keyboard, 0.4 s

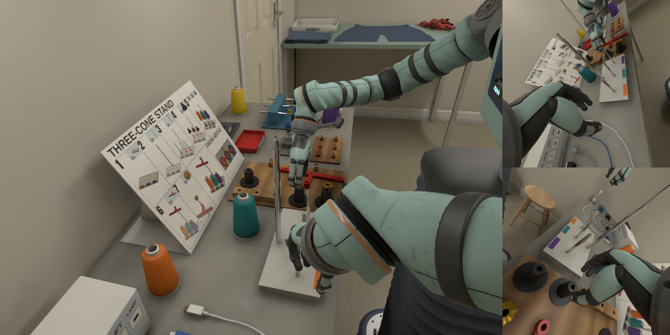R 93 503 692, -1 100 0, -46 0 -89, 40, tips 12 13 105, 20 66 106, 5 66 105. L 59 385 303, 1 100 0, 41 0 -91, 32, tips 13 -17 105, 20 -62 106, 5 -62 105. Base. Camera 587, -4 55 83, 100 7 0

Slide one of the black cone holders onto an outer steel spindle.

R> f2 w1
